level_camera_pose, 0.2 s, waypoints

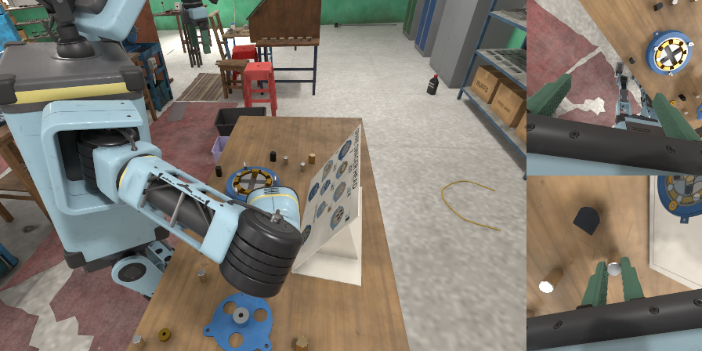R -12 705 526, 0 100 0, 99 0 -17, 19. L -235 264 1082, 0 100 0, 50 0 -86, 110. Base. Camera 745, -4 62 79, 100 6 0
R497676381500600500599500483019 L441566521500600500550500414110 B500500500

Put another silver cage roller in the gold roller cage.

R497673381500600500599500483000
